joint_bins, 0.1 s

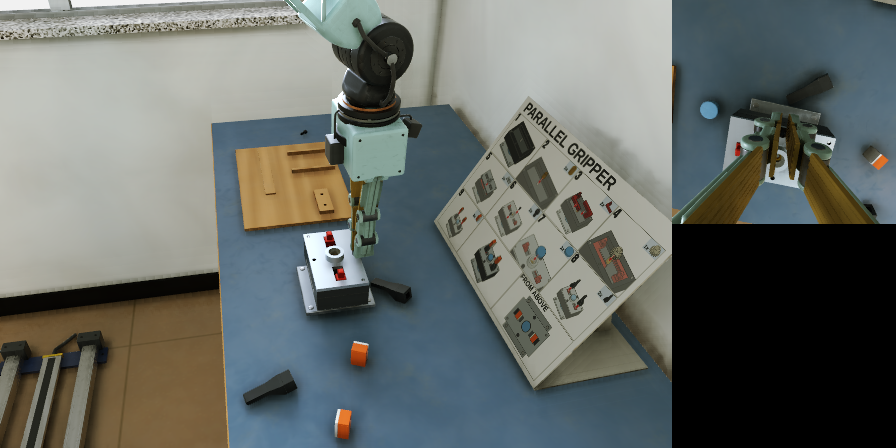R joints -15 42 94 1 44 11, 828 224 97, 0 1 -100, 7 -100 -1, 7. Torso joints 22. Camera 629 -513 710, 16 78 -60, 98 -20 1

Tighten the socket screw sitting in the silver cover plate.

128 128 129 128 127 159 0 128
